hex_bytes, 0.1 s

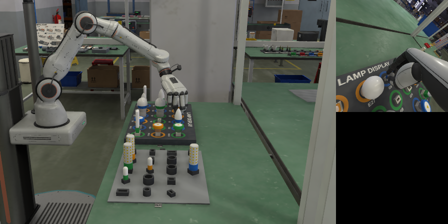R 59 586 1724, 1 100 -2, 56 -2 -83, 5, tips 21 54 176, 34 78 177, 8 82 177, -15 61 79, -31 60 72. Base. Camera 662, 0 32 95, 100 -1 0

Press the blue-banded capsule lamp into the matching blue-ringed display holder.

7FD7FE7FD800800800FFF800800800800800800800800800800800800800800800800800800
